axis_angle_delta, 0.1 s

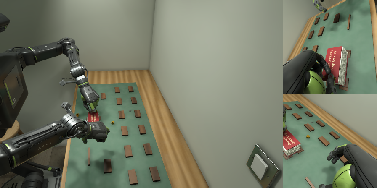R 439 -222 950, -15 31 -94, 90 43 0, 60, tips 15 9 124, 24 84 125, 6 85 125, -10 40 66, -21 39 59. L 411 42 896, 0 0 -100, -58 82 0, 3, tips 18 -33 106, 19 -59 108, 6 -44 64, -10 -41 58, -22 -41 52. Base. Camera 482 -882 1587, 19 82 -53, 98 -19 6

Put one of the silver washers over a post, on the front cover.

right position: 0.0 0.0 0.0; rotation: -0.96 0.20 -0.19 0.1; gripper: 6.0; thumb: 0.0 0.1 0.0; index: 0.0 -0.1 0.0; middle: 0.0 -0.1 0.0; ring: 0.0 0.0 -0.1; little: 0.0 0.0 0.0
left position: 0.0 0.0 -0.2; gripper: 0.0; thumb: 0.0 -0.4 -0.2; index: 0.1 0.4 -0.2; middle: 0.0 0.0 0.0; ring: 0.0 0.0 0.0; little: 0.1 0.0 0.0
base: 0.0 0.0 0.0
